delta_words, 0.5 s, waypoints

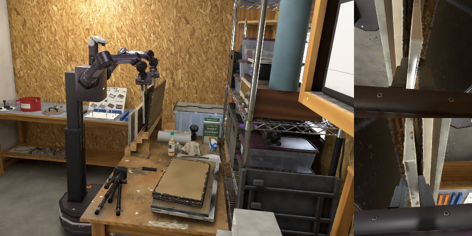R -226 405 2150, 8 94 33, -99 5 10, 16. L -193 406 2490, 2 94 -35, 99 -5 -9, 16. Base. Camera 861, 1 27 96, 100 -6 0

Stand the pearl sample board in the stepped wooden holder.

R left 1 down 38 away 1 tipaway 0 close 16 L left 1 down 38 tipaway 0 close 15 B500500500
